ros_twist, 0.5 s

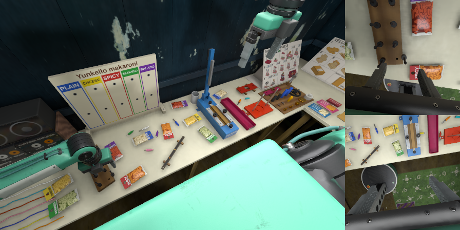R 394 -442 520, 0 0 -100, 1 -100 0, 110. L 448 149 116, -1 0 -100, -1 -100 0, 66. Base. Camera 135 -22 747, 57 -28 -78, -43 -90 1

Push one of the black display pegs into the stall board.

right_twist: {linear: {x: 0.000, y: 0.000, z: 0.000}, angular: {x: 0.00, y: 0.00, z: 0.00}}
right_gripper: {position: 0.110}
left_twist: {linear: {x: -0.001, y: -0.008, z: -0.033}, angular: {x: 0.00, y: -0.02, z: 0.00}}
left_gripper: {position: 0.026}
cmd_vel: {linear: {x: 0.000, y: 0.000}, angular: {z: 0.000}}
